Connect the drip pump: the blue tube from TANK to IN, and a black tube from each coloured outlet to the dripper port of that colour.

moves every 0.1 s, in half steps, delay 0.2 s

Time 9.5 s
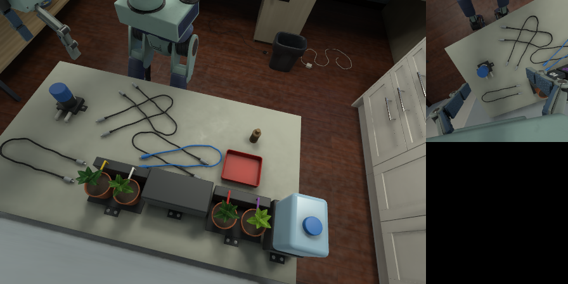C563 R400606371501600500593499463138e435508446

hold
B500502500
B499506500
B498512500
B497519500
B496525500
B495529501
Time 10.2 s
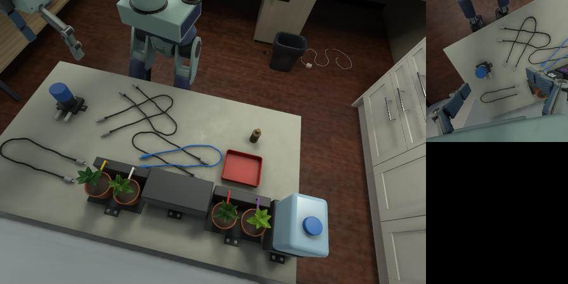C563 R403606371501600500593499463138e437508445

B495531501
B495533500
B495535500
B495535500
B495532501
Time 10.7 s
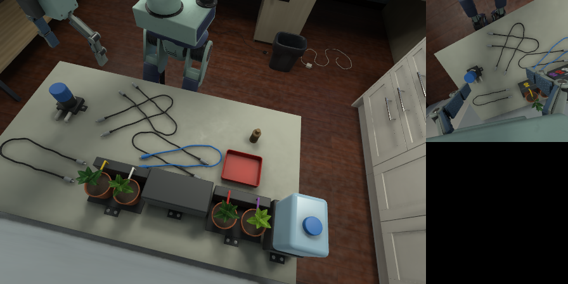C563 R420606367501600500593499463138e453508442

B495530501
B496526500
B496522500
B497516500
B498510500
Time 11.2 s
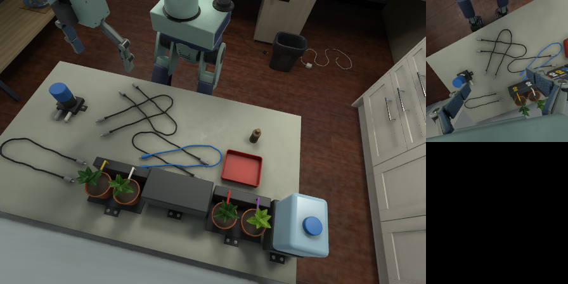C563 R437606363501600500593499463138e470508438

hold
hold
hold
hold
hold
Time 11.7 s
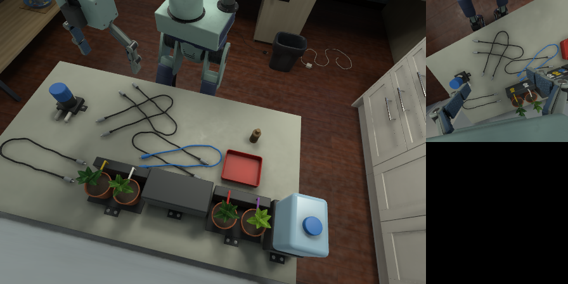C563 R440606362501600500593499463138e475508437

R506520485495510503478
R516542467488524507460
R526566445482536512460
R532582430477546516460
R536592423474550520460
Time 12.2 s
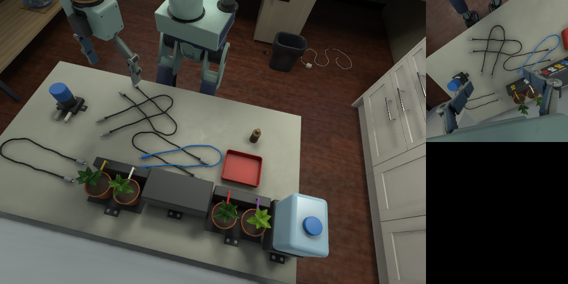C563 R442612357497600494588500452120e475508436

R539596420473552521460
R540598418476552525460
R540600416478552527460
R536592423482548526500
R531584436487540523500
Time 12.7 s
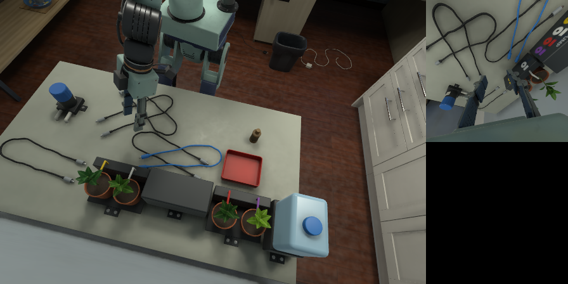C563 R452638336471594482555501416048e486516417

R518564457491526516500
R508542479493512509500
R502520492
hold
R500500500500500500500
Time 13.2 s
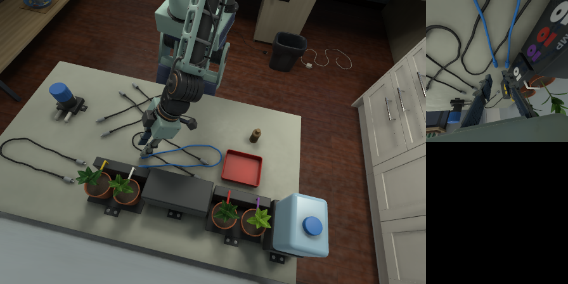C563 R457656324452587485530500405030e509537397

hold
hold
R485512496501502496491
R469526491502502494500
R463542490502502492500
R471550492502502492500
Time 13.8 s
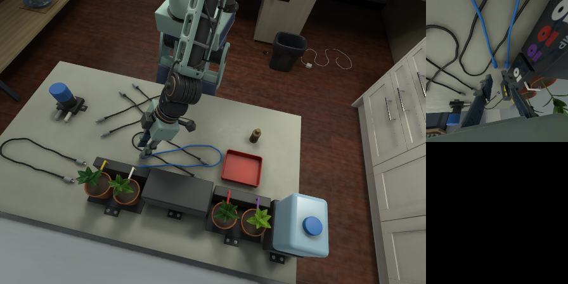C563 R455658323454587486529500404023e508538396

R483546495
R494534498
R502516501
hold
R507500504
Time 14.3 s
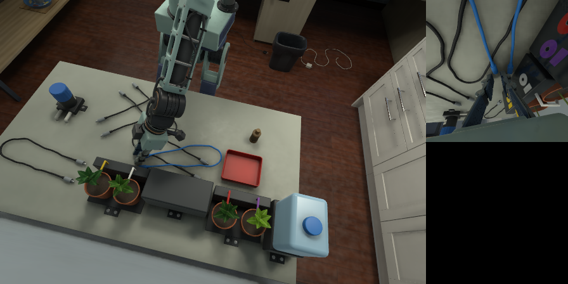C563 R450669322457589487528500404021e502545389

R517500507
R525500507
R525500507
R521500506
R515500504
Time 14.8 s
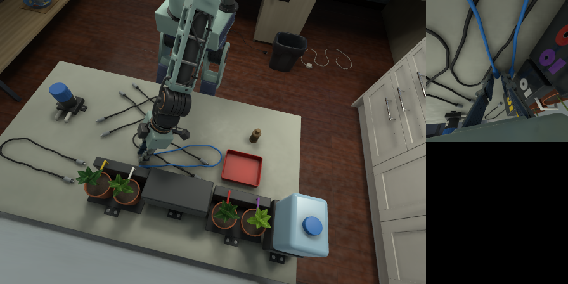C563 R454669323457589487529500404021e504545390

hold
hold
hold
hold
hold
hold
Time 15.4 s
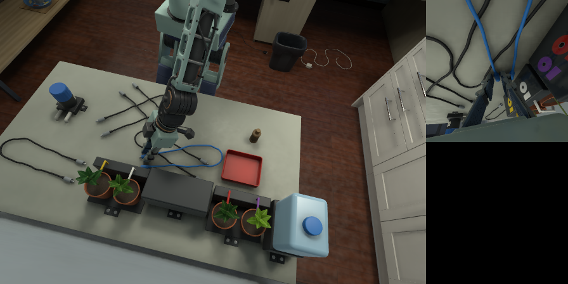C563 R457669324457589487529500404021e507544391

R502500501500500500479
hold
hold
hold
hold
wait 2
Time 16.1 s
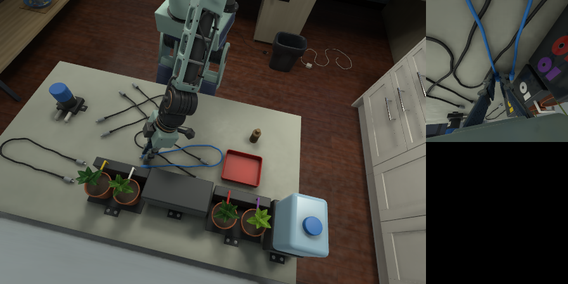C563 R457669324457589487529500404013e507544391

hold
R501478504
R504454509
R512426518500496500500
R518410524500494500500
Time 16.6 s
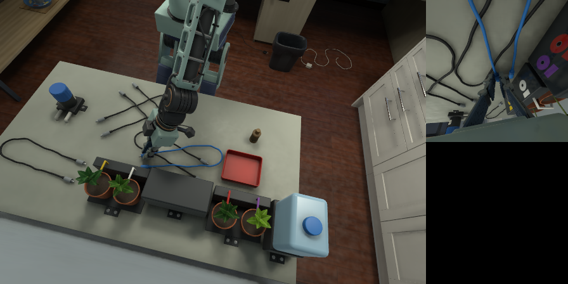C563 R457666325457589487529500404012e507543392

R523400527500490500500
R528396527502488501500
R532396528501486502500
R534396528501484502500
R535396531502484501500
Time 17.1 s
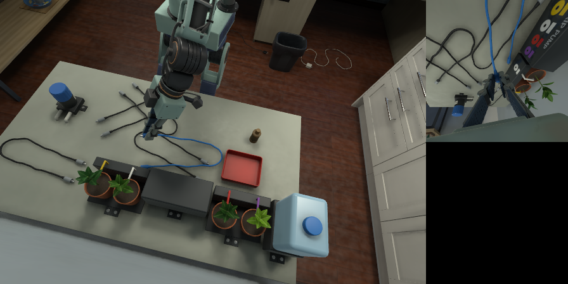C563 R463640331458589483537499407013e506525409

R536396529502482501500
R543400525500480500500
R553414519500474500500
R568464501501464502500
R581520479501458502500
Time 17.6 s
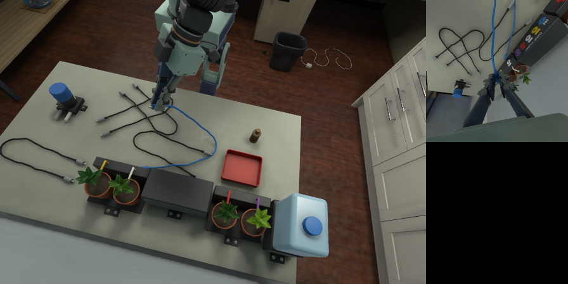C563 R474612339462589475554499416012e498511432

R579560464499460502500
R569578461500462500500
R565584462498462499500
R563586460499464498500
R565586460499464498500
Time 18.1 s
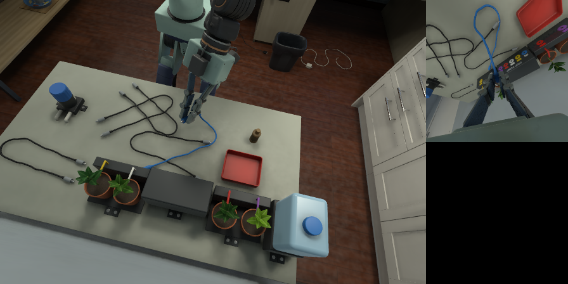C563 R493622332472588463580501441012e501511432

R563584460498464499500
R561586459498464499500
R555586459499468498500
R535586458499478498500
R514578456499486498500
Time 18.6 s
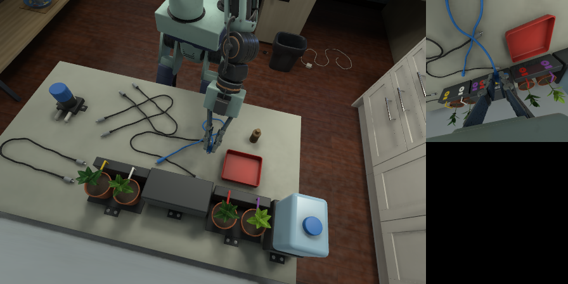C563 R510645321485588455595501470012e510521416

R496552462
R488524468
R493508481
R496502493
hold
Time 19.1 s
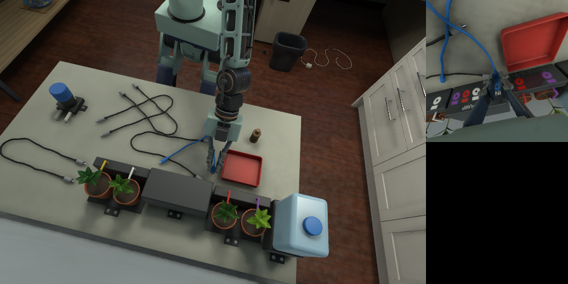C563 R512659311490588453598500479012e512533403

hold
hold
R494502498519502497500e449504473
R488502497541502493500
R485502494553502488500e400538436
R487500494554502486500
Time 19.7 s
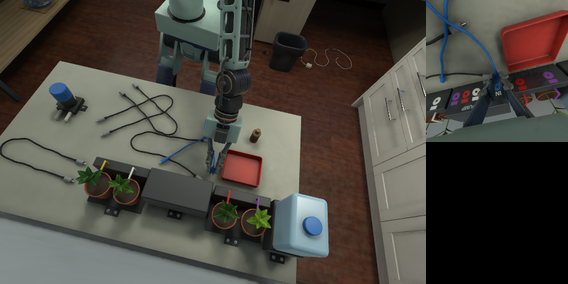C563 R512660311490590458598501478012e508534400

R493498490538502490500
R490498478516500494500
R492500477
R496500478
R497500481498500501500
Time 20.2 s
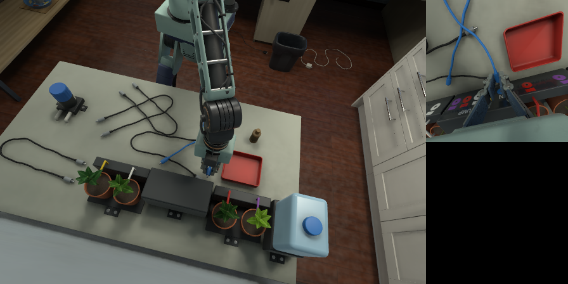C563 R509659308499600494597500477012e491546386

R495498480
R496498478496500501500
R494498476494502500500
R494496471494500500500
R491492464492500500500
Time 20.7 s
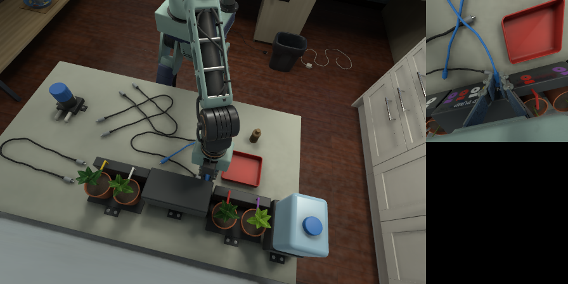C563 R508659303498600493597500478012e491550384

R491492460490500499500
R490490456485500500500
R490490456
R492490456
R495494474491500502500
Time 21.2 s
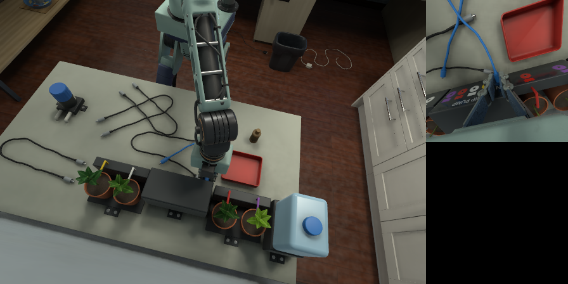C563 R507659301499600494597499478012e491553382

R498500493496500501500
R499502502498500501500
R501502504499500502500
R499502504
R499502504
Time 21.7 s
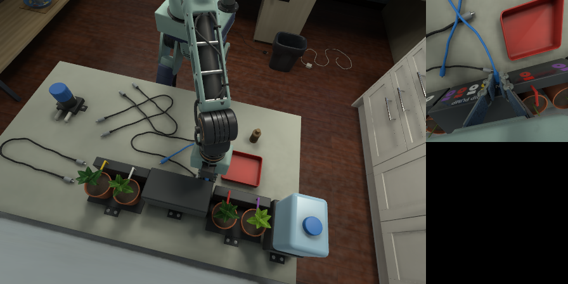C563 R507659301499600493597499477012e491551383

hold
hold
R501502517
R504502528
R511502541502500501500
R519502551504500501500
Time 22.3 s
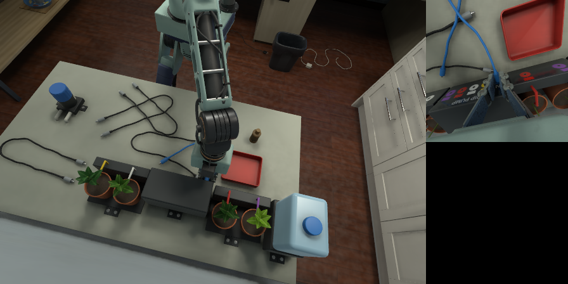C563 R507659301498600491597500478012e491550383

R525502557504498501500
R524500534496498501500
R510502509
hold
hold
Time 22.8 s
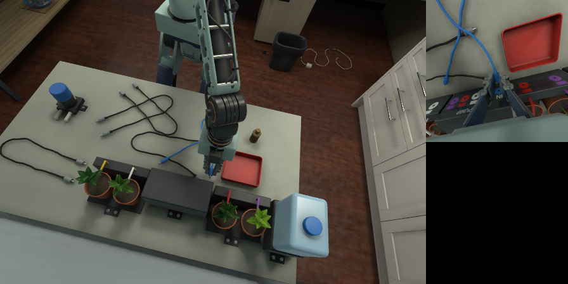C563 R511659309497599488598500478012e494543388

hold
hold
R492500498500504500500
R485500494498506499500
R485500487498506499500
R488500482
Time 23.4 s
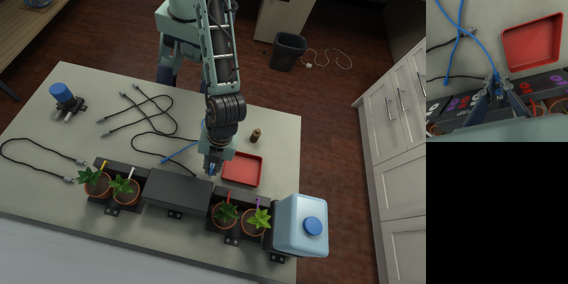C563 R510660309497599488597500477012e494543388

R493500479
R497500481
R497500481
R495498480498500501500
R494496477496500501500
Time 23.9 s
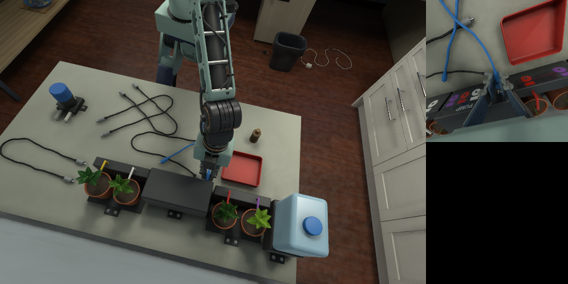C563 R508660304497599487597500475012e493546386

R493496475494500500500
R493498479494500500500
R500500500500500500500
hold
hold
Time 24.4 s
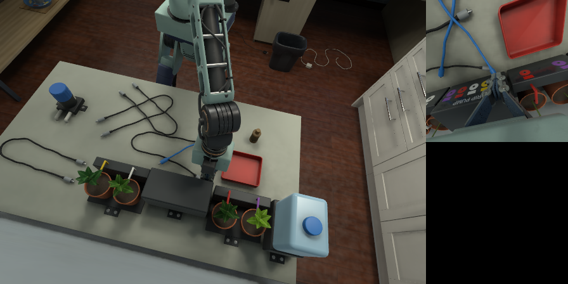C563 R507659300497599485597499475000e493548385

hold
hold
hold
R500500500500500500520
hold
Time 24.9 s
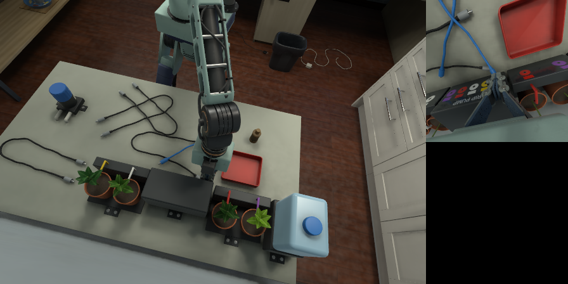C563 R507659300497599485597499475000e493548385

hold
hold
hold
hold
hold
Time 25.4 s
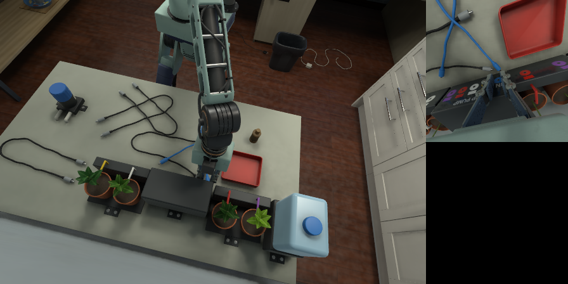C563 R507659300497599486597500475020e493548385

hold
R501500498
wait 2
R503500511
R506500524
R506500531
R503500526
R499502516
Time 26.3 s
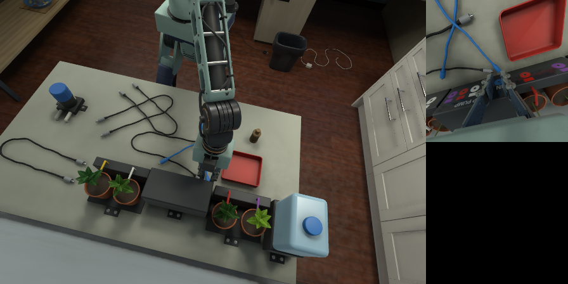C563 R508659303497599485597499475020e493545386

hold
hold
R502502501500500500480
hold
R500500500
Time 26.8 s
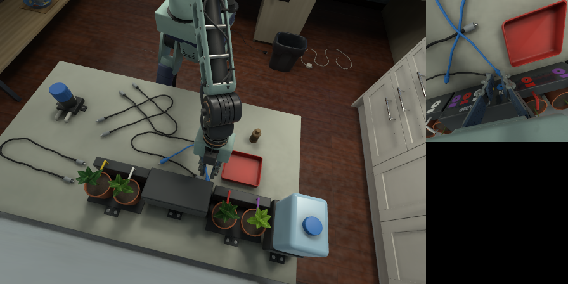C563 R508659306497599485597499475020e493543388

hold
hold
hold
hold
hold
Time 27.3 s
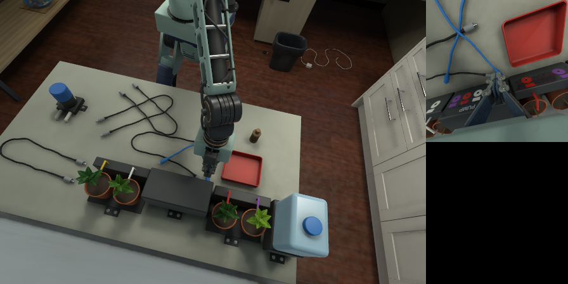C563 R508659306497599485597499475000e493543388

R502506499480506505500
R505510495462510508500
R506502493469506506500
R497496487485502502500
hold
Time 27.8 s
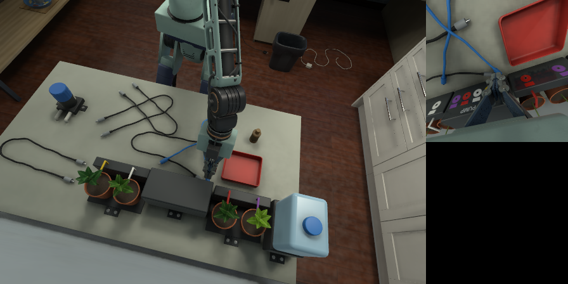C563 R509661306492595469596498471000e499539392

hold
R502500501
hold
hold
R496498478
R493498459500502500500
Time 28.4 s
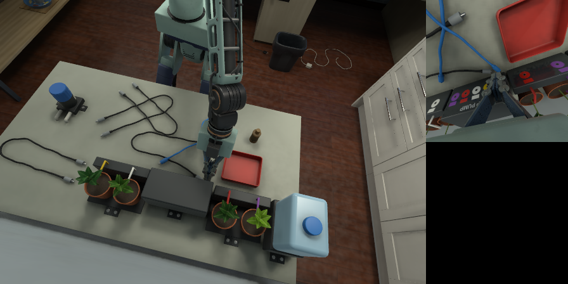C563 R508660304492594466595498470000e501538394

R492498462
R494498471496500501500
hold
hold
hold
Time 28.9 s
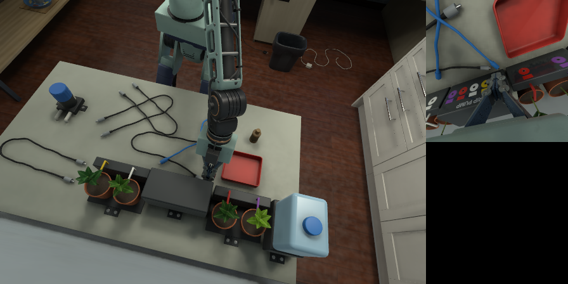C563 R508660301491594468595498470000e500541391

R489498457492500500500
R485498444492498500500
R485498442
R485498442
hold
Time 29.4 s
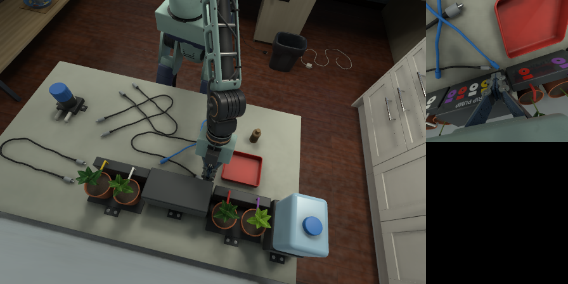C563 R508660301492595469596499472000e499542390

hold
R493504467492504500500
R499510487496504501500
R501512496498502501500
R502514501
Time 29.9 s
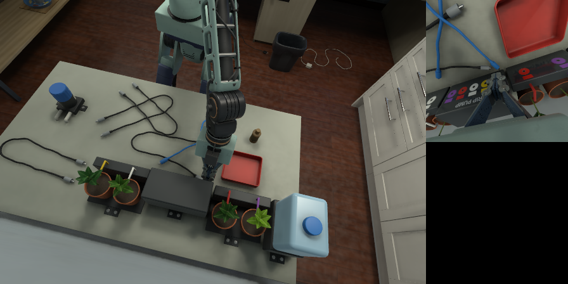C563 R508660301492595470596499471000e498542390

R502510501
R499504502500502500500
hold
R500500500
R502500501500500500521
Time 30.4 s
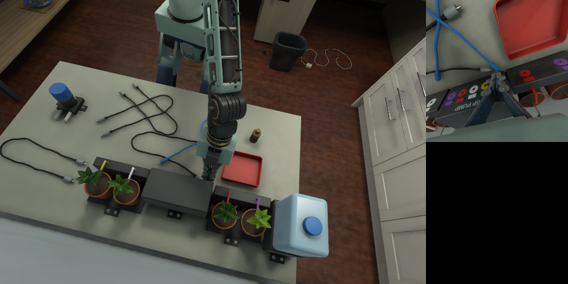C563 R508661301492595470595499470000e500542390

R500500500
hold
hold
hold
hold
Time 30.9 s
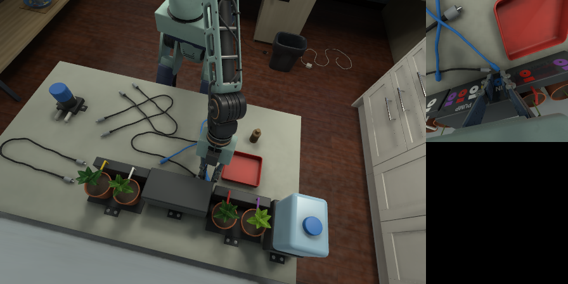C563 R508661301492595470595499470021e500542390

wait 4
R499500512499484502493
R499500527499468502500
R495500538500458500500
R497504541502454501500
R497516541502454501500
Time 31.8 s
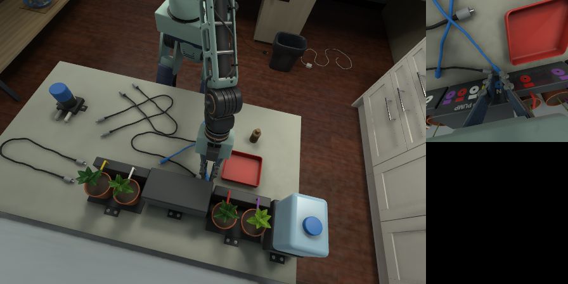C563 R508661305495595469599500485014e497540391

R498528535502462499500
R499534518501478498500
R500532506
R500518500
R500506500
